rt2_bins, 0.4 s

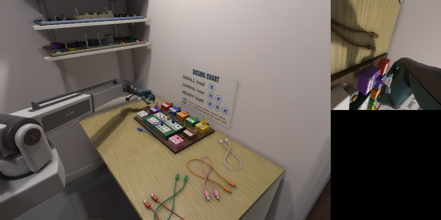R 823 214 87, 3 -89 -46, 98 13 -18, 8, tips 17 29 104, 18 68 106, 7 36 86, -8 31 78, -18 32 70. Base. Camera 76 -697 693, 60 63 -49, 71 -70 -3

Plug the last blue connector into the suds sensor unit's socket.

0 110 129 149 149 124 122 234 128 128 128 128 128 128 128 128 128 128 128 128 128 128 128 128 128 128
